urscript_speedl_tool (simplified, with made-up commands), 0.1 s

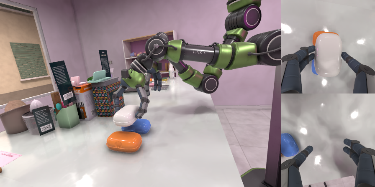R 42 150 664, -8 100 5, 53 0 85, 80, tips 0 -49 145, 12 48 147, -12 48 147. L -63 166 448, -25 90 -36, -91 -10 40, 65, tips 0 42 145, 12 -39 147, -12 -40 147. Camera 264, -3 23 97, 99 12 0

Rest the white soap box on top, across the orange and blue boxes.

right: speedl(in_tool([0.000, 0.000, 0.000, 0.00, 0.00, 0.00]), a=5)
right: rq_move(92)
right: set_thumb([0.000, 0.000, 0.000])
right: set_index([0.000, 0.000, 0.000])
right: set_middle([0.000, 0.000, 0.000])
left: speedl(in_tool([-0.015, -0.001, 0.027, 0.00, 0.00, 0.00]), a=5)
left: rq_move(154)
left: set_thumb([0.000, 0.000, 0.000])
left: set_index([0.000, 0.000, 0.000])
left: set_middle([0.000, 0.000, 0.000])
